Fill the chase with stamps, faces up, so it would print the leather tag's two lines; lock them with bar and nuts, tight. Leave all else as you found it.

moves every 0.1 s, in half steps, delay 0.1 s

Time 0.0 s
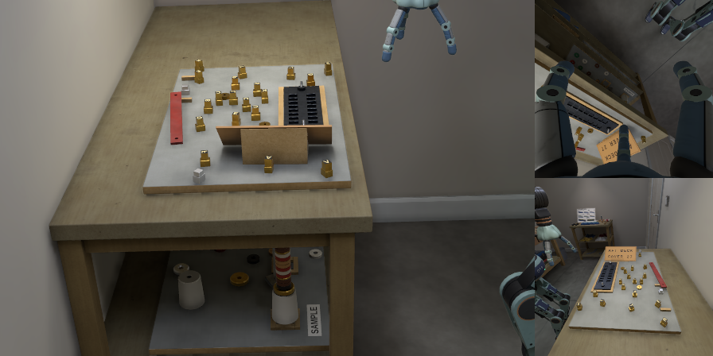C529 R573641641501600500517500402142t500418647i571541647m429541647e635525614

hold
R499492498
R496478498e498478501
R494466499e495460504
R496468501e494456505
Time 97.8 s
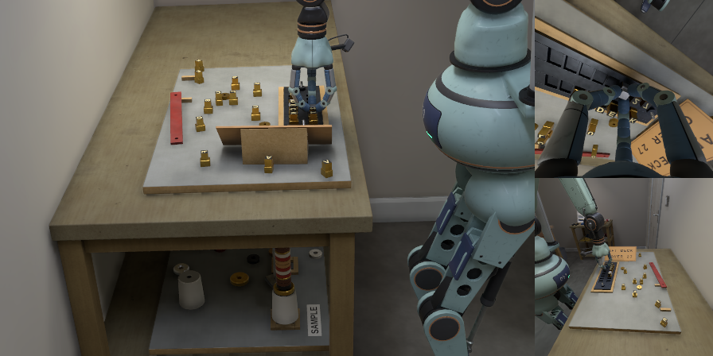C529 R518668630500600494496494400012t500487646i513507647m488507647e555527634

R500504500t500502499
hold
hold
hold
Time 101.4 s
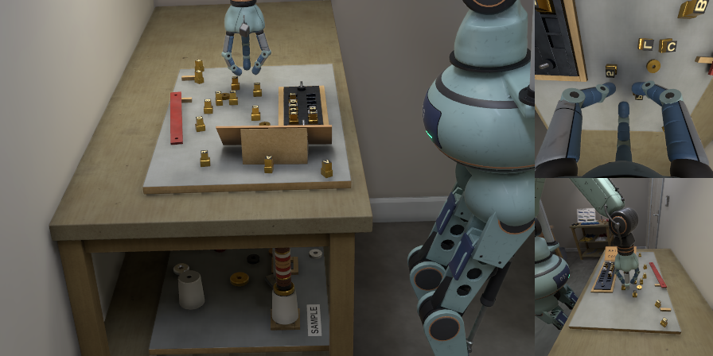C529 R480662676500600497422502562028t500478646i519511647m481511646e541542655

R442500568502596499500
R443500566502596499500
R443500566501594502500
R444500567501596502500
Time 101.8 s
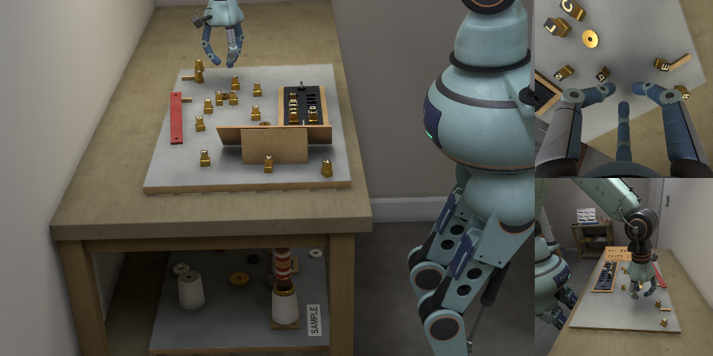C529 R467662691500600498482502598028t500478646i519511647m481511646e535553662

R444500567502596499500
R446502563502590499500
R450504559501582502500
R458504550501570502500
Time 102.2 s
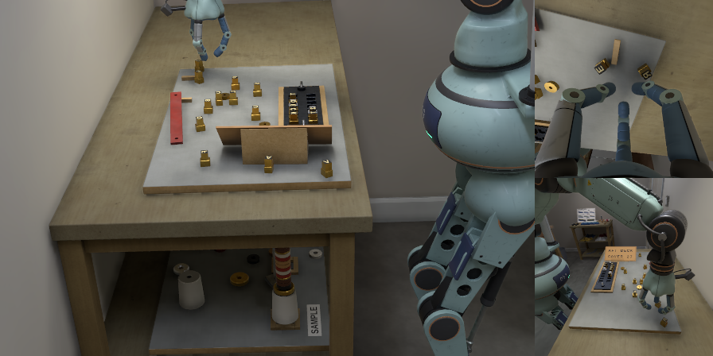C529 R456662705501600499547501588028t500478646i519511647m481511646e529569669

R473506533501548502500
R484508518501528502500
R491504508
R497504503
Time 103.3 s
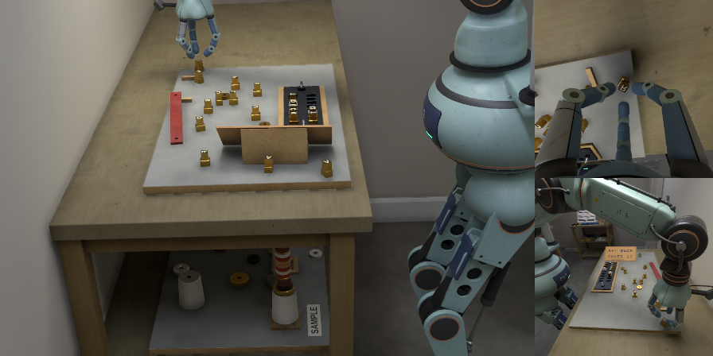C529 R452663710500600500567500574028t500478646i519511647m481511646e526577672

R499512498
R499518498
R500522500
R500520500
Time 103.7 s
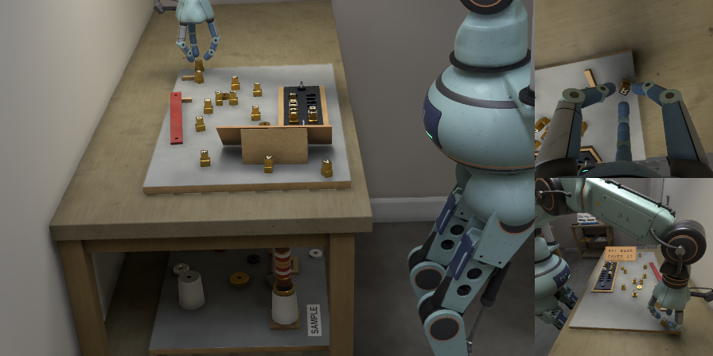C529 R451666710500600500567500574028t500478646i519511647m481511646e526579672

R500516500t500504501i495497500m504498501
R500510500
Rt500505500m504498500
Rt500506500i495497500m505497500
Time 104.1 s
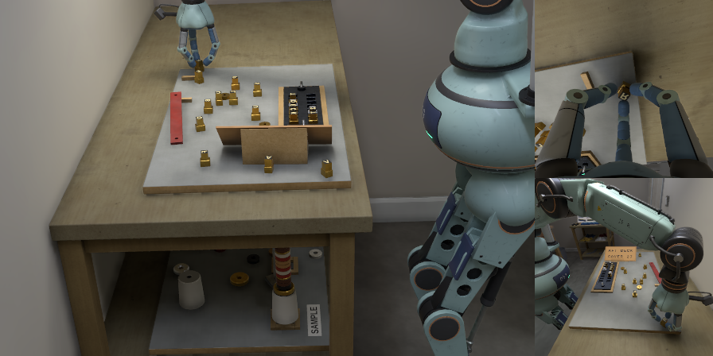C529 R451669710500600500567500574020t500482647i515508647m484509647e525580672

R500500500t500506500i495497500m505497500
Rt500505500i495497500m505497500
Rt500506499i499500499m501500499
Rt500503498i494497497m506497497
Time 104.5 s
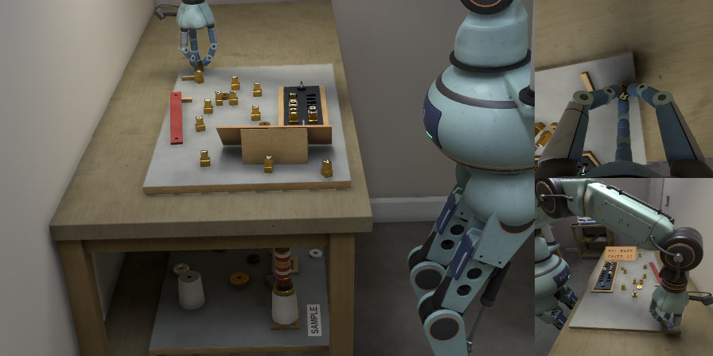C529 R451669710500600500567500574013t500487647i513507648m486507648e525580672

Rt500505497i491495495m509495495
Ri490495495
R500490500m509496496
R500478500i491497496m509497496
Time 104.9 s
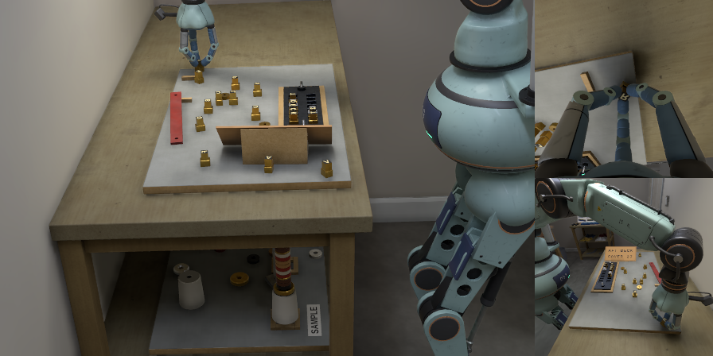C529 R451669710500600500567500574011t500488646i512506647m487506647e526580672

R500462500
R502452499m508498496
R505458496500494500500
R511472488502482499500
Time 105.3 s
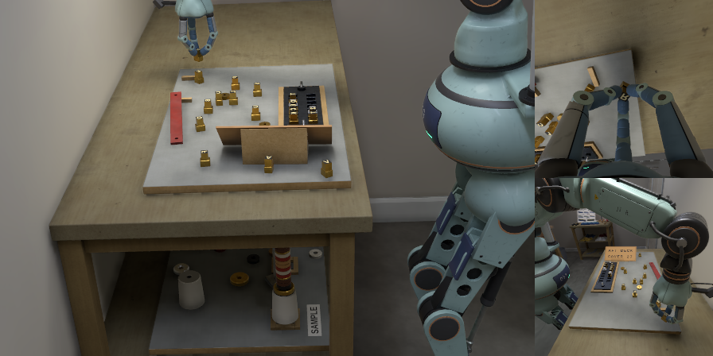C529 R452660709500600500566501575011t500488646i512506647m487507647e527575672

R524486472502460499500
R537494459500440500500
R548498448500422500500
R552500441502412499500
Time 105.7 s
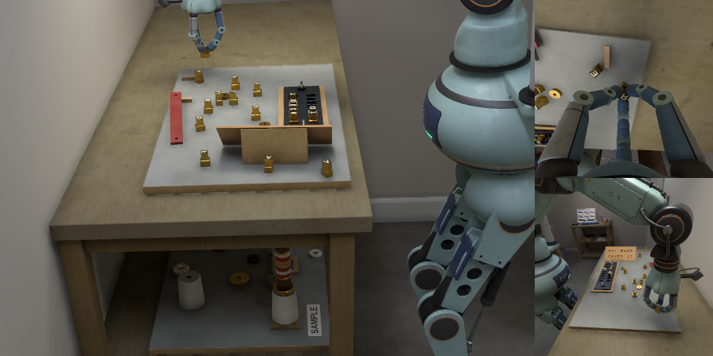C529 R459658701500600500529500596011t500488646i512506647m487507647e531561667

R556500438502408499500
R557500437499404498500
R557500437499404498500
R557500437502406499500
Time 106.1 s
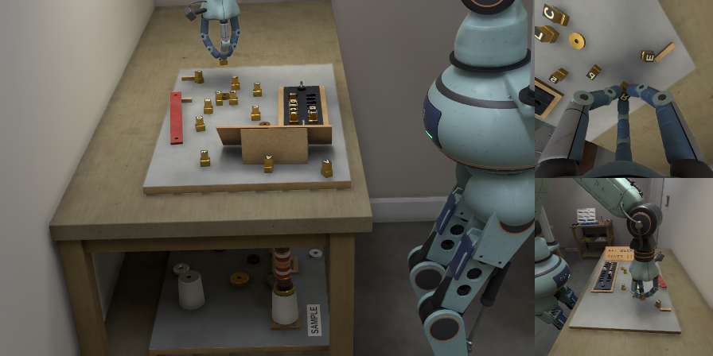C529 R471658688499600500460500592011t500488646i512506647m487507647e538547659

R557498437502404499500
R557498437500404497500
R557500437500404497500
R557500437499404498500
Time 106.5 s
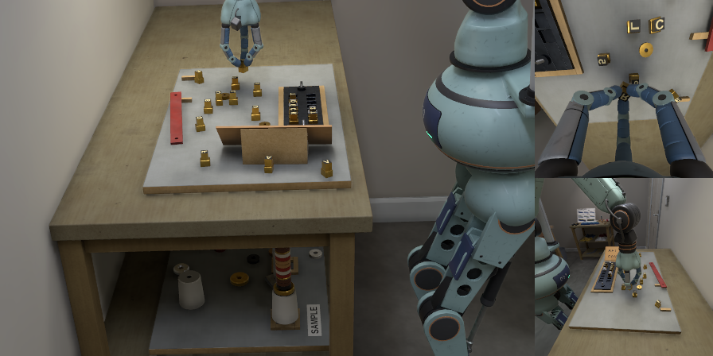C529 R482658676500600501414499550011t500488646i512506647m487507647e543539654

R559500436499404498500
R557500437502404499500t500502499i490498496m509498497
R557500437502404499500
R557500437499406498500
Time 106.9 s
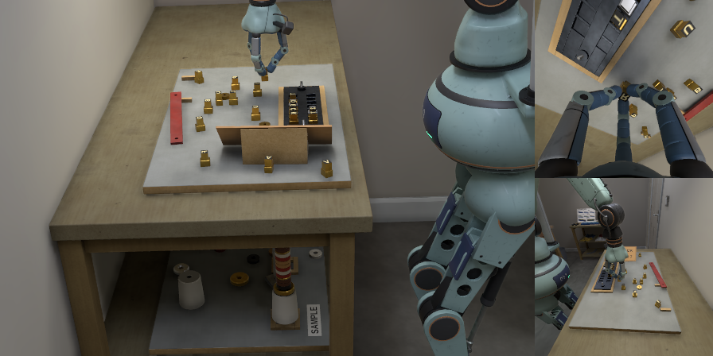C529 R495658662499600501402500481011t500488646i512507647m487507647e550532647

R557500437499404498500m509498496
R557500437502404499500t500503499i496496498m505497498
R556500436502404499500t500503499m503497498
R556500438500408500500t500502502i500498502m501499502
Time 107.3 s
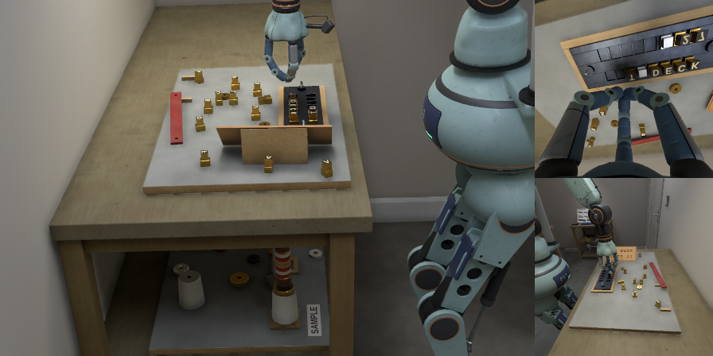C529 R509658646500600501446500416000t500491645i506504645m493504645e559525639

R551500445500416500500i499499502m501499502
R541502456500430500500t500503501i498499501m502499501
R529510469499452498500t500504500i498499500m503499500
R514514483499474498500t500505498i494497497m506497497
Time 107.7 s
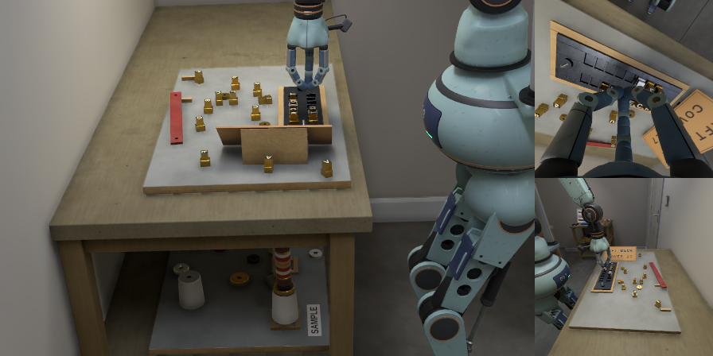C529 R518659637499600500495500400000t500492648i506504647m492504647e563522635

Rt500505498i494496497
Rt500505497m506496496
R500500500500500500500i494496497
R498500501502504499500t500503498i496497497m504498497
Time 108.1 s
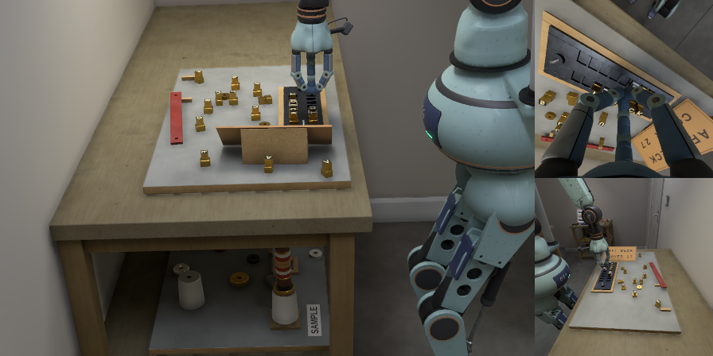C529 R518660636500600500499500400000t500493647i506504647m493504647e562523635

R492500506501510494500t500496499i503501499m498502499
R479500512503526487500t500489499i510505499m491505499
R465502521508546478500t500488500i512506500m490506500
R452502530514562473500
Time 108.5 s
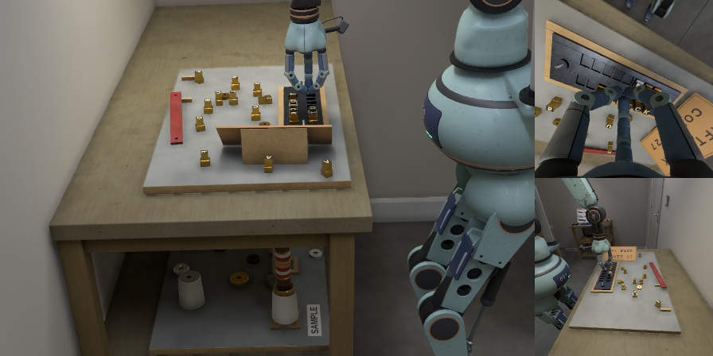C529 R515660639509600502480504402014t500484646i512507646m487507646e557526635

R443502537520574468500
R439502540529580466500
R438502541534580466500
R439504540539576468500
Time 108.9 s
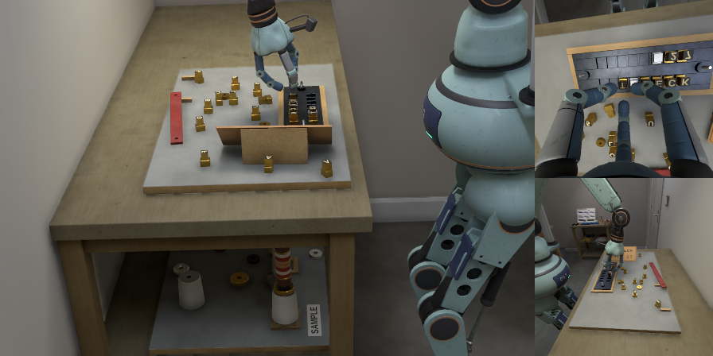C529 R502660647537593508435532431024t500480647i518510647m483510647e540540638

R441504538543570470500
R452508530539558475500
R465512524533542483500
R479516515521524491500
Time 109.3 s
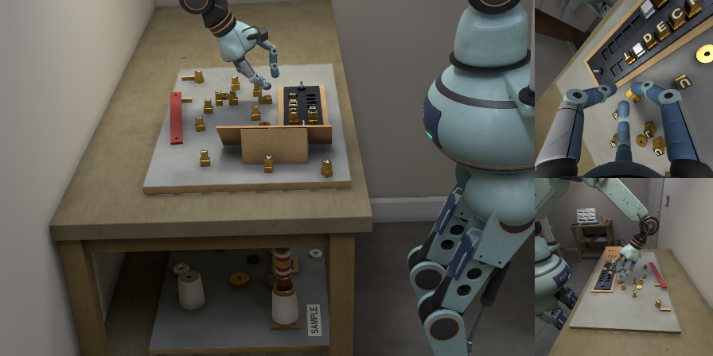C529 R492661654558581512423559477025t500480647i518510647m483510647e526559640

R491518508510510497500
R498516501504504499500
R500510500
hold
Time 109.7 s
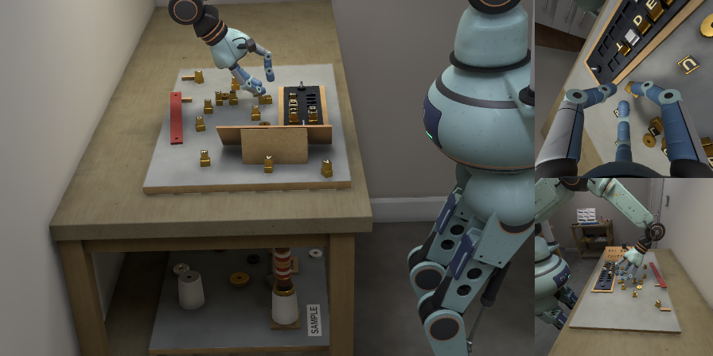C529 R491664655560579513423562484025t500480647i518510647m483510647e524563640

hold
hold
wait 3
R500506500
R500514500
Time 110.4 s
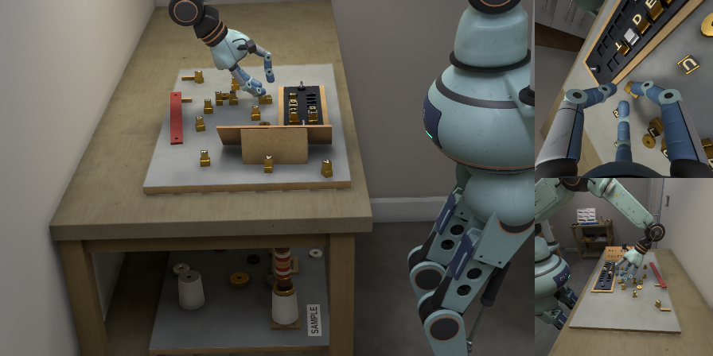C529 R491665655560579513423561484025t500480647i518510647m483510647e523564640

R500520500
R500524500
R500524500
R500520500
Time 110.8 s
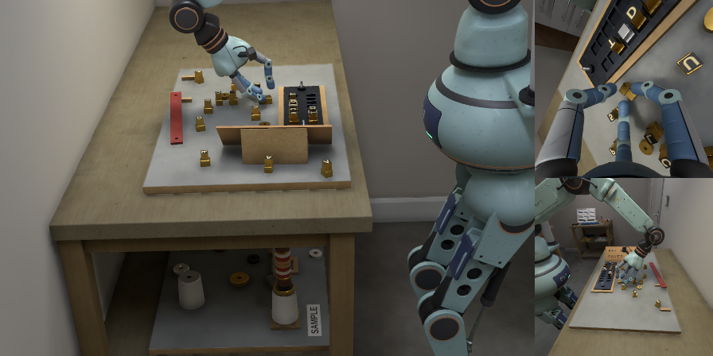C529 R491670655560579513423562484025t500480647i518510647m483510647e522567640

R499514498
R499510498
R500506500
Ri500501500
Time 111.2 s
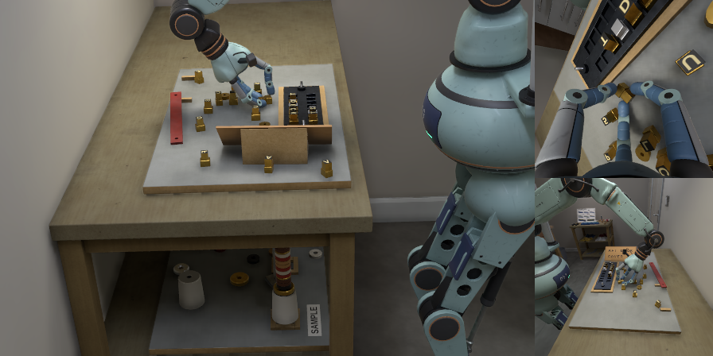C529 R491672655560579513423561484024t500480647i518509646m483509646e521568640

Rt500506500i495499500m504498500
hold
Rt500506499i495499500m504498500
Rt500506499i495498500m504498500
Rt500501500i496498500m505498500
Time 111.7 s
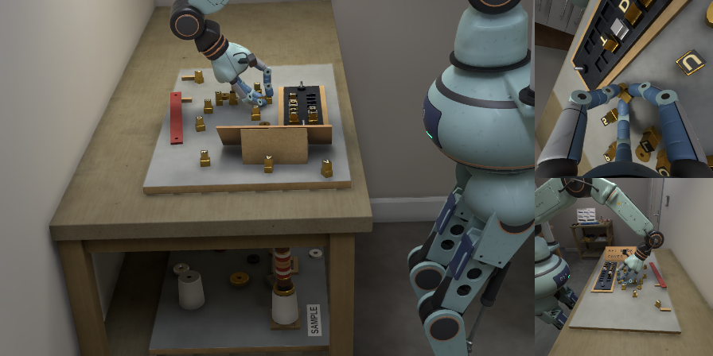C529 R491672655560579513423561484014t500486647i514507647m486507647e521568640

Rt500502500i497499499m503499499
Rt500504498i494497496m507497496
hold
hold
Ri494498497
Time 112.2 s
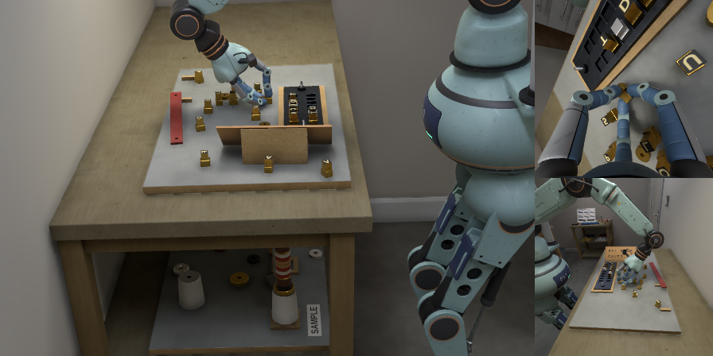C529 R491672655560579513423561484012t500487646i513506646m487507646e521568640

hold
hold
R500498500
R500494500
R500490500
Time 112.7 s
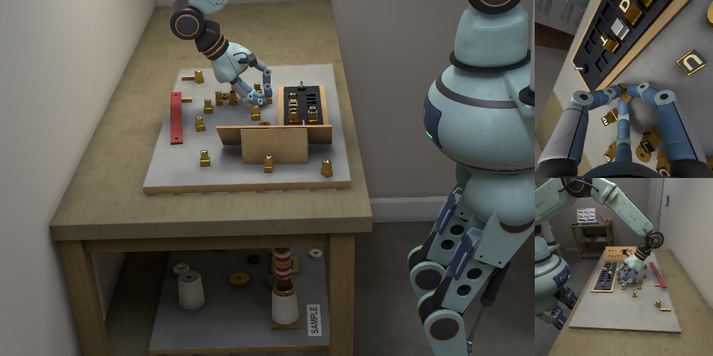C529 R491672655560579513423561484011t500488646i513506646m487507646e521568640

R500486500t500501499i493498497
R500484500
R500484500i493499497m507499497
R500486500
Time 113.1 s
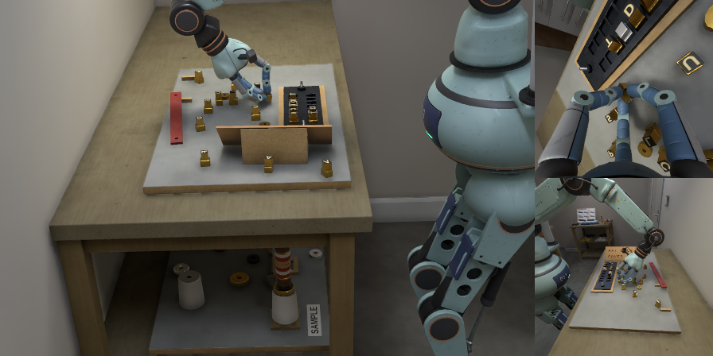C529 R491669655560579513423561484010t500490645i513506646m487506646e522566640

R500490500t500501499i494498497m505498497
R500494500
Rt500501500
Ri495498498m506499498
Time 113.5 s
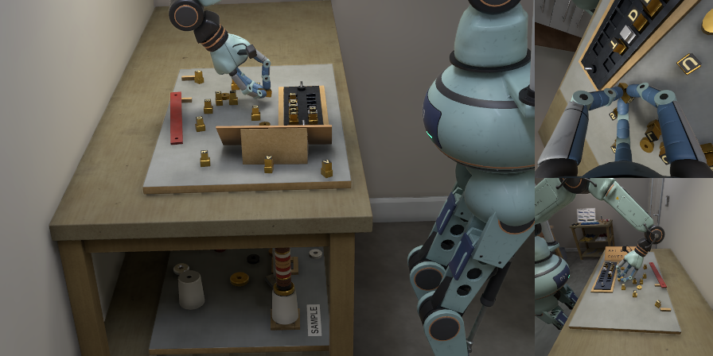C529 R491667655560579513423561484010t500490644i513506646m487506646e523565640

hold
hold
hold
hold
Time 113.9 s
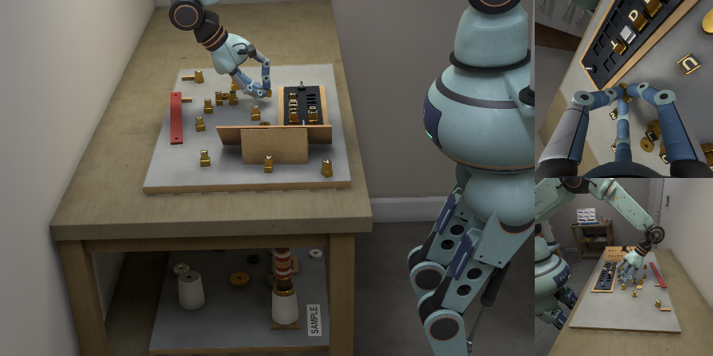C529 R491667655560579513423561484009t500490645i513506646m487506646e523565640

hold
R500500500497498503500
R500498500495498507500
R503496500491498515500
R503496500489496525500
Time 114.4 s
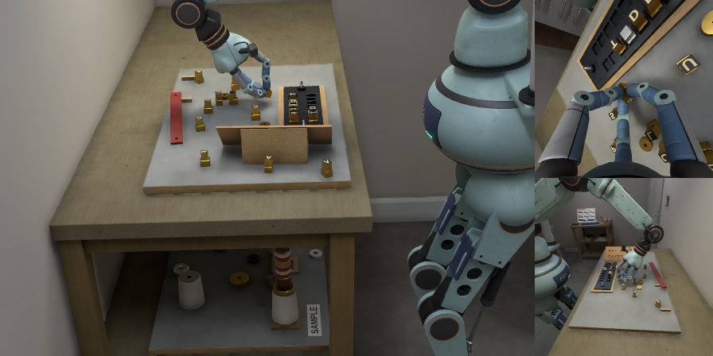C529 R491667655555583511420556480009t500490645i513506646m487506646e525561641

R503494500486494533500
R503494500482492535500
R504496502484492537500
R506496501483492540500
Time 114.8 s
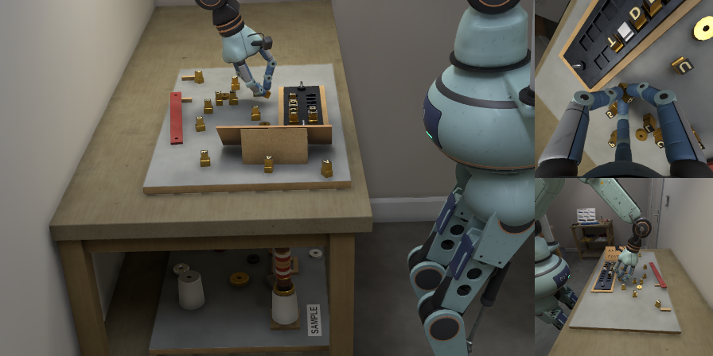C529 R491667655535593504411535472009t500490645i513506646m487506646e531551643

R506496501483492540500
R506498501483492540500
R504500502483492540500
R504498502486492540500
